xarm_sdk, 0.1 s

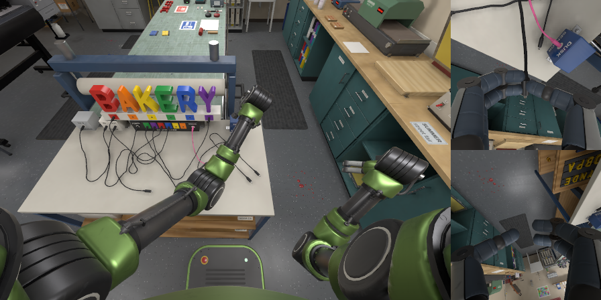R 423 -487 162, 49 12 -86, 11 98 19, 18, tips 0 -18 130, 12 17 130, -12 17 130. L 672 -119 161, 16 -16 -97, 89 44 7, 2, tips 0 9 125, 12 -10 130, -12 -10 131. Base. Head 0 55. Camera 106 -2 747, 57 0 -82, 0 -100 0
right.set_servo_cartesian([423.0, -486.7, 161.7, 167.5, 27.9, 167.9])
right.set_gripper_position(119)
right.move_thumb(0.0, -17.9, 129.6)
right.move_index(11.5, 16.9, 130.2)
right.move_middle(-11.5, 16.9, 130.0)
left.set_servo_cartesian([671.7, -118.8, 161.1, 175.9, 12.2, 115.6])
left.set_gripper_position(11)
left.move_thumb(0.0, 8.6, 124.9)
left.move_index(11.5, -9.7, 129.6)
left.move_middle(-11.5, -10.4, 130.6)
base.move(0.0, 0.0, 0.0)
head.move(-0.1, 55.0)

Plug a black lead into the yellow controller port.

right.set_servo_cartesian([423.1, -486.7, 161.7, 167.6, 27.9, 167.9])
right.set_gripper_position(121)
right.move_thumb(0.0, -18.0, 129.4)
right.move_index(11.5, 17.6, 130.3)
right.move_middle(-11.5, 17.6, 130.2)
left.set_servo_cartesian([669.0, -119.7, 244.6, 172.9, 19.7, 117.3])
left.set_gripper_position(0)
left.move_thumb(0.0, -7.0, 114.2)
left.move_index(11.5, 5.4, 119.6)
left.move_middle(-11.5, 7.7, 119.5)
base.move(0.1, 0.0, 0.0)
